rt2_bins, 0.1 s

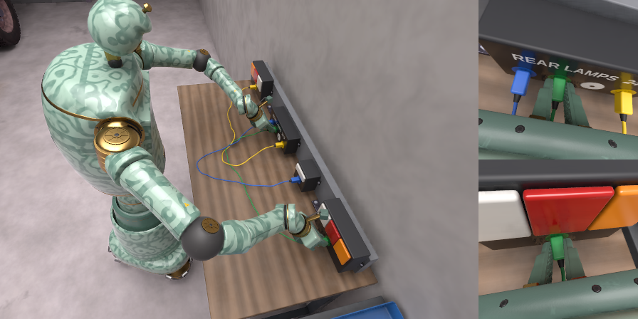R 641 -465 59, 69 -18 -70, 1 -96 26, 16. L 643 87 60, 68 0 -73, -1 -100 0, 16. Base. Camera 241 -744 886, 19 62 -76, 97 -23 6

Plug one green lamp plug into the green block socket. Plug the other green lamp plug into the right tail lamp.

0 128 128 128 128 128 128 171 128 128 128 128 128 128 171 128 128 128
